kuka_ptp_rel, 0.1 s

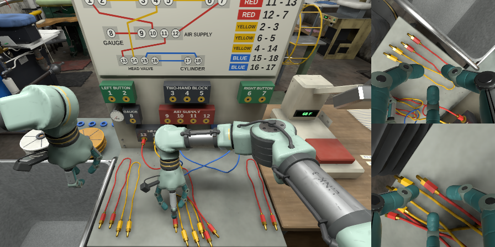R joints 78 2 -103 76 137 -101 94, 385 43 932, -45 -5 -89, 88 14 -45, 41, tips 0 -29 147, 24 14 147, -25 14 147. L joints 89 57 -84 127 131 -125 4, 403 289 1098, 5 13 -99, 34 93 14, 27, tips 0 21 147, 19 -11 146, -19 -11 147. Torso joints 487. Base. Head 0 40. Camera 112 3 1531, 76 0 -65, 0 -100 0

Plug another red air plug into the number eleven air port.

R: PTP_REL {A1 -0.22, A2 1.00, A3 0.38, A4 2.66, A5 -2.03, A6 1.78, A7 0.77}
R: GRIP(74.8)
R: SET_thumb({thumb_x 0.0, thumb_y -1.6, thumb_z 0.1})
R: SET_index({index_x 1.6, index_y 0.9, index_z 0.1})
R: SET_middle({middle_x -1.4, middle_y 0.8, middle_z 0.0})
L: PTP_REL {A1 -0.03, A2 0.03, A3 0.02, A4 -0.02, A5 -0.02, A6 0.01, A7 -0.06}
L: GRIP(27.4)
